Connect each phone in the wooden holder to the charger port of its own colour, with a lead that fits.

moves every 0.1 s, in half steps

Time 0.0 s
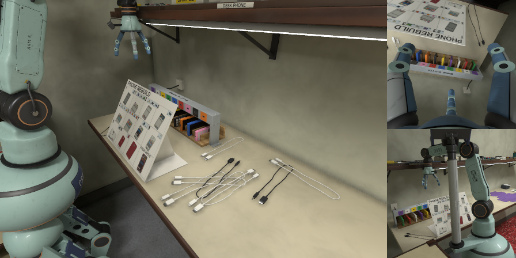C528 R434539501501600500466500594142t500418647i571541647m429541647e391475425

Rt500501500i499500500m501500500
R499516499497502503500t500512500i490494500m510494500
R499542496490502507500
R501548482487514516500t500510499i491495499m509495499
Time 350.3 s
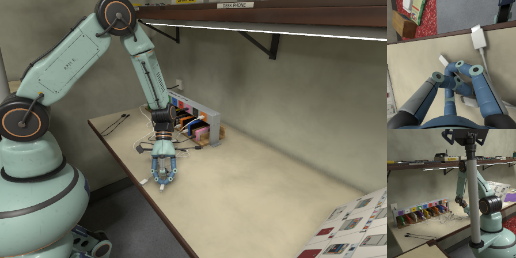C528 R474632399502579438497562579011t500529603i504498641m494497642e444502424

R510476493500498497500
R522450483501494493500
R536428468500482492500
R549416458494470492500
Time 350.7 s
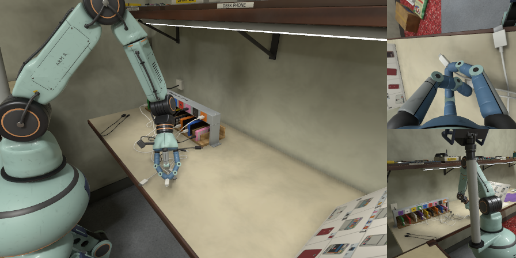C528 R480621395512579439492562578011t500529603i504498641m494497642e439495419

R556408454490466490500
R557408453487466490500
R559408451483466492500
R559404448482466490500
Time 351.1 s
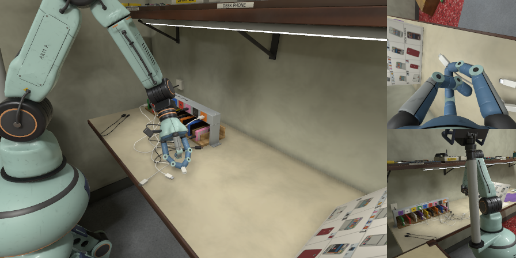C528 R493600384532571438477570568011t500529603i504498641m494497642e428484410

R556404448479468490500
R552404450477472489500
R552404450476474490500
R552404450473476490500
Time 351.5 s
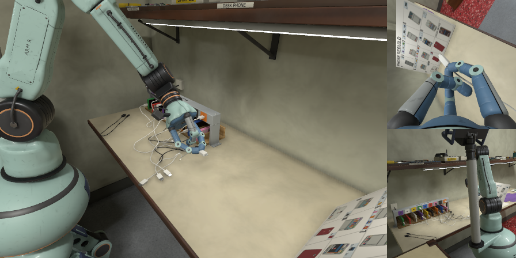C528 R505579373550558436470581550011t500529603i504498641m494497642e418478403

R552406450473480490500
R552404450473482490500
R552404450474484489500
R552406453474488489500
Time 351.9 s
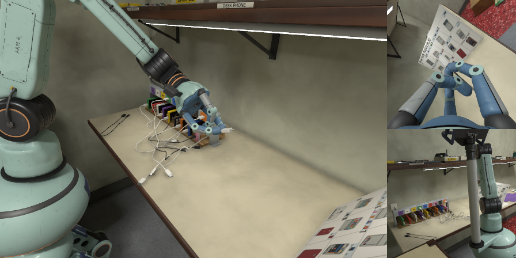C528 R517558362561542433470591530011t500529603i504498641m494497642e413475399

R546418458479494488500
R541430464484498487500
R529448473491502489500
R520464483498502490500
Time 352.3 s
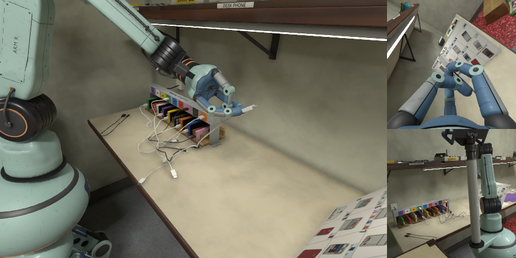C528 R525544355565531430477595521011t500529603i504498641m494497642e412475397

R511478491
R504490496500502497500
hold
R501502501499500499500
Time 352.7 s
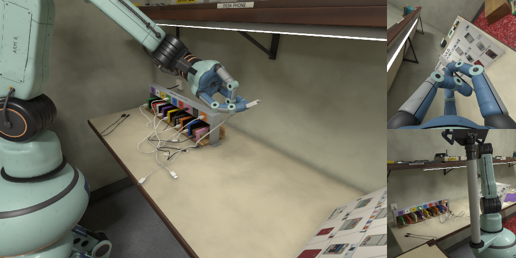C528 R526542354565529430480596521011t500529603i504498641m494497642e413475397

hold
hold
R499500499
hold
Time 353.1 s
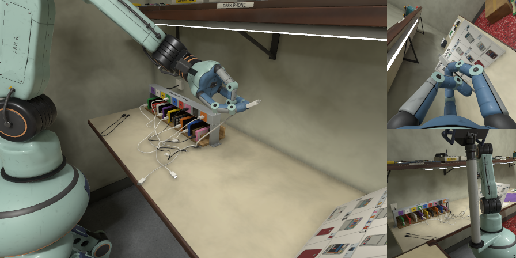C528 R526542354565529430480596521011t500529603i504498641m494497642e413475397

hold
hold
hold
hold
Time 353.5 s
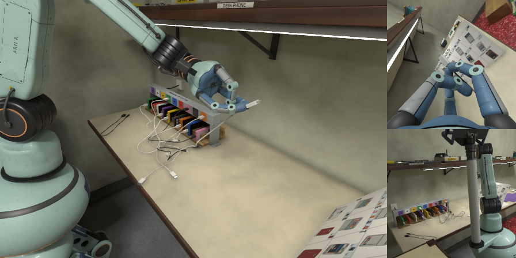C528 R526542354565529430480596521011t500529603i504498641m494497642e413475397

hold
hold
hold
hold
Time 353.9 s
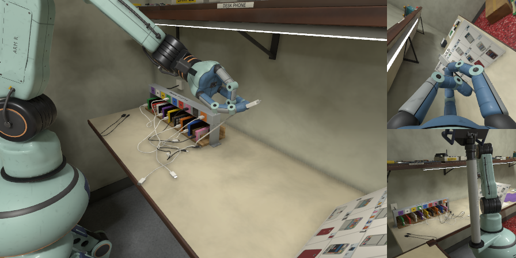C528 R526542354565529430480596521011t500529603i504498641m494497642e413475397

hold
hold
hold
hold
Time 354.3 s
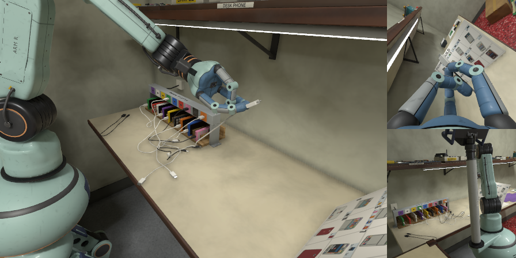C528 R526542354565529430480596521011t500529603i504498641m494497642e413475397

hold
R510496487
R519494471
R529492456
